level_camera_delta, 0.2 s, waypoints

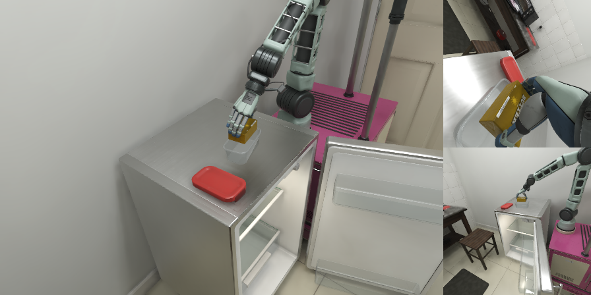R 36 548 837, -23 97 12, -46 0 -89, 81, tips 13 -12 102, 18 96 100, 3 94 103, -11 93 101, -24 88 86. Camera 1504, -4 60 80, 100 7 0

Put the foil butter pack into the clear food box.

R501501499500500500498t498512502i500495502m500492501r500495502l500500500
